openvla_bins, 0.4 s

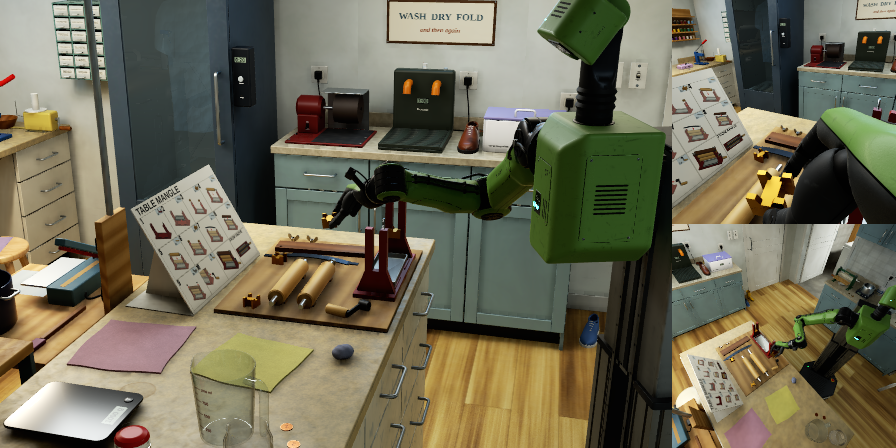R -5 -11 1920, -59 70 40, 5 -47 88, 14, tips 15 26 124, 15 65 125, 6 45 62, -10 43 56. Base. Camera 889, -1 -94 -34

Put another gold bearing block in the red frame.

128 128 128 128 128 128 0 128 128 128 128 128 128 128 128 128 128 128 128 128 128 118
